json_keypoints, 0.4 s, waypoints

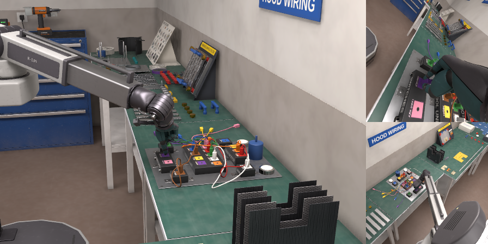R 619 -324 52, 9 2 -100, 18 98 4, 0, tips 11 38 121, 17 59 122, 7 32 70, -8 29 64, -17 31 57. Base. Camera 452 -1829 678, 15 93 -33, 99 -15 0
{"arm": {"points": [608.5, -326.8, 171.1, 617.0, -333.7, 51.2, 620.5, -314.0, 52.0], "thumb": [10.6, 38.3, 121.1], "index": [16.8, 58.6, 121.6], "middle": [6.7, 32.3, 69.7], "ring": [-7.9, 28.8, 63.9], "little": [-17.2, 30.8, 56.7]}, "base": [0.0, 0.0, 0.000]}

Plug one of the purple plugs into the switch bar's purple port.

{"arm": {"points": [609.5, -326.5, 168.5, 617.3, -333.6, 48.6, 620.8, -313.9, 49.3], "thumb": [16.0, 41.2, 118.7], "index": [17.6, 54.1, 120.1], "middle": [6.7, 33.8, 79.9], "ring": [-8.0, 29.8, 70.0], "little": [-17.4, 31.3, 65.3]}}
